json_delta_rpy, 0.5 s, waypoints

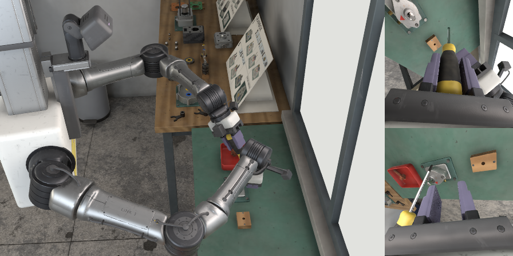R 632 -153 165, 9 34 -94, -32 -88 -35, 30. L 605 -45 232, 37 -40 -84, 59 -60 54, 29. Base. Camera 249 -1225 1280, 14 77 -62, 98 -21 -4

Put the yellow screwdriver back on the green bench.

{"right": {"position": {"x": 45.6, "y": 35.1, "z": 4.2}, "rotation": {"roll": -15.8, "pitch": 16.8, "yaw": -24.9}}, "left": {"position": {"x": 0.0, "y": -0.1, "z": 0.1}, "grip": 0.00}, "base": {"forward": 0.0, "left": -0.1, "turn_left": 0.0}}
